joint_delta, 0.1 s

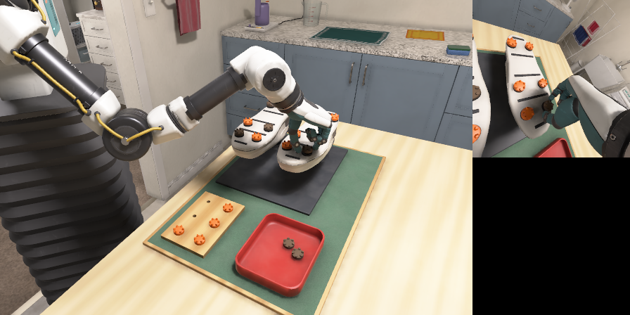R joints 32 16 87 16 -81 0, 586 -337 1017, 0 1 -100, 100 -2 0, 16, tips 15 25 124, 16 69 125, 6 43 71, -10 39 63, -22 39 57. Torso joints 453. Base. Camera 258 -942 1445, 21 80 -56, 96 -27 -4

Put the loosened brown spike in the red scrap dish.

R514419463247480757501t500500500i500499500m500500502r500500501l500500502 B500500500
